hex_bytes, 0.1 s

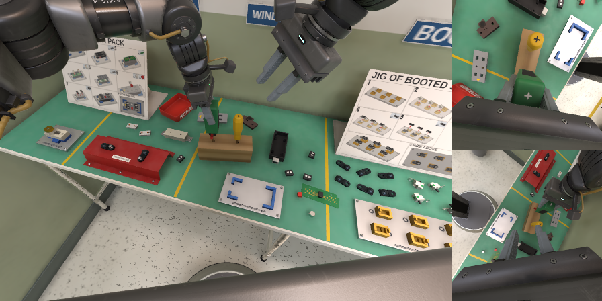R 86 239 340, -45 88 12, -43 -33 84, 35. L -42 411 444, 22 98 -2, -7 0 -100, 42. Base. Head -6 53. Camera 607, 0 80 60, 100 0 0

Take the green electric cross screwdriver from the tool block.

800800800800800800ADF8337FF71B800800800BA4800800800800800
